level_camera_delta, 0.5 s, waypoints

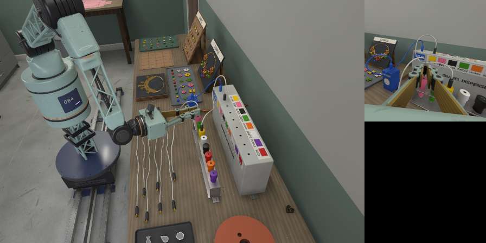R 9 690 844, 88 12 46, 46 0 -89, 11. Camera 844, -4 66 75, 100 7 0

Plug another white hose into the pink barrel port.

R501505501500500500489
